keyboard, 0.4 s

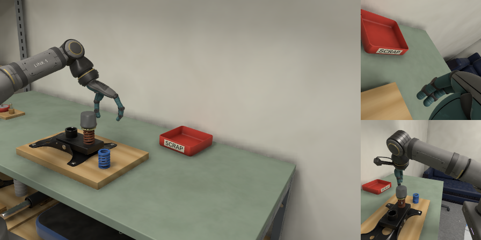R -206 338 940, 0 100 0, 99 0 -12, 52, tips 9 10 104, 18 75 106, 3 75 106. Base. Camera 493, 2 34 94, 100 -7 0

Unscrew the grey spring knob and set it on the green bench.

> a35 f3 s6 e8 z8 thumb 2 -4 0
